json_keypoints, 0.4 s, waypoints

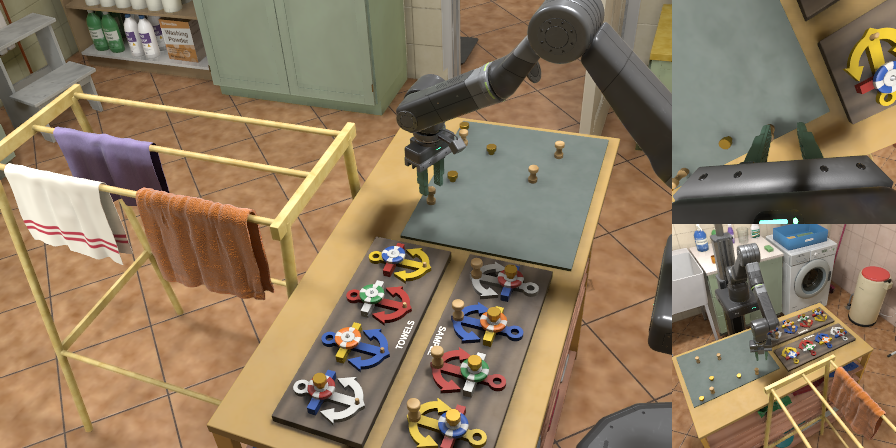R 666 -121 98, 0 1 -100, 40 92 1, 37. Base. Camera 199 1127 1109, 39 -67 -64, -90 -41 -12
{"arm": {"points": [666.2, -121.8, 217.5, 655.0, -146.8, 97.3, 677.8, -95.0, 97.7]}, "base": [0.0, 0.0, 0.000]}

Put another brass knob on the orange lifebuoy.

{"arm": {"points": [662.2, -260.2, 192.8, 646.7, -283.4, 72.7, 678.1, -236.4, 72.9]}, "base": [-0.1, 0.1, 0.000]}
